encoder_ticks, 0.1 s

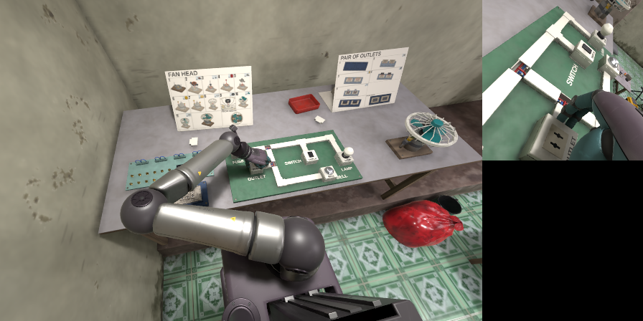R joints -68 84 -74 112 55 51 65, 448 -19 875, 0 -1 -100, -2 -100 1, 55, tips 16 12 125, 23 81 125, 6 81 125, -10 43 56, -22 42 51. Torso joints 734. Base. Camera 11 141 1607, 54 -11 -84, -20 -98 0
1274,3005,1209,3321,2676,2634,2793,55,16,12,125,23,81,125,6,81,125,-10,43,56,-22,42,51,734,0,0,2048

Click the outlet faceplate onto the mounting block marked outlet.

1275,3001,1207,3322,2675,2635,2791,66,16,3,124,23,91,125,6,91,125,-10,42,58,-21,41,53,734,0,0,2048
